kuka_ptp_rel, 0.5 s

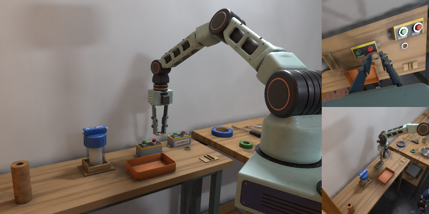R joints 42 60 28 69 -28 59 -165, 586 -283 119, 0 0 -100, -44 -90 0, 31. Torso joints 445. Camera -29 647 505, 53 -81 -24, -83 -56 3

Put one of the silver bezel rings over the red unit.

PTP_REL {A1 -2.18, A2 3.60, A3 0.13, A4 -5.17, A5 -0.62, A6 1.40, A7 -1.77}
GRIP(21.4)
